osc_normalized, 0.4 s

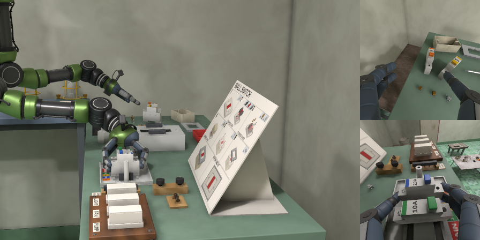R 503 -427 38, -1 -86 -51, -100 1 1, 73, tips 0 -43 144, 12 47 146, -12 47 146. L 583 353 83, 79 21 -57, 26 -97 0, 95, tips 0 57 145, 12 -56 147, -12 -56 147. Base. Camera 423 -1741 468, 17 96 -22, 98 -17 2

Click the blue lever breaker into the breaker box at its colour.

[0.001, -0.001, 0.074, 0.000, 0.000, 0.000, -0.20, 0.000, -0.285, 0.087, 0.000, 0.257, 0.049, 0.000, 0.258, 0.049, -0.002, -0.001, 0.002, 0.000, 0.000, 0.000, -0.52, 0.000, 0.000, 0.000, 0.000, 0.000, 0.000, 0.000, 0.000, 0.000, 0.000, 0.000, 0.000]
